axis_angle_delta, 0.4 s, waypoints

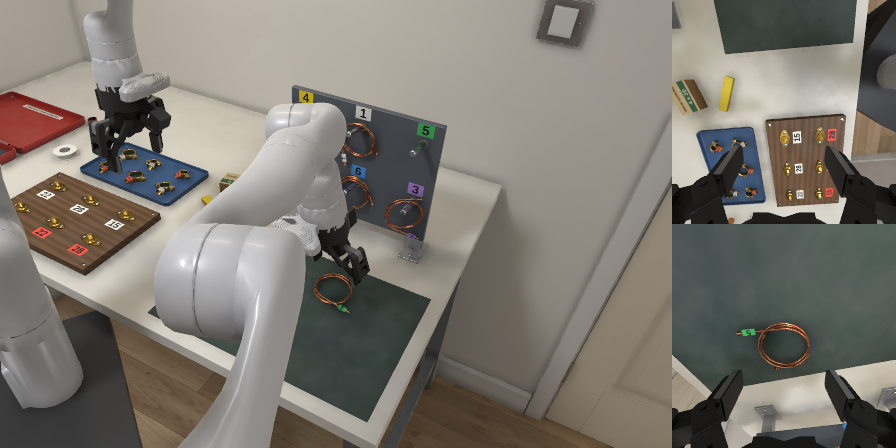R 542 266 62, 24 9 -97, -33 94 0, 85. L 285 561 187, 0 0 -100, -87 -50 1, 85. Camera 205 -308 687, 39 68 -62, 88 -47 5

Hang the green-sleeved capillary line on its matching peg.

right position: 0.2 0.0 -3.5
